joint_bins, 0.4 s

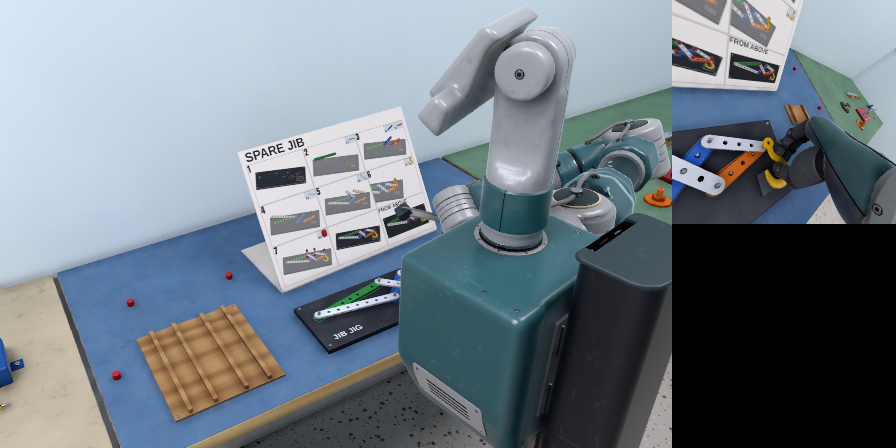R joints 84 79 -109 135 38 -94 120, 383 -336 845, -1 -4 -100, 53 -85 3, 6, tips 15 36 124, 24 57 125, 7 56 125, -10 42 58, -22 41 53. Torso joints 648. Base. Camera -286 535 1615, 65 -54 -53, -65 -76 -2

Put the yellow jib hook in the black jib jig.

124 127 126 125 123 132 129 0 127 127 129 128 128 128 128 128 128 128 128 128 128 128 128 128 128 128 128
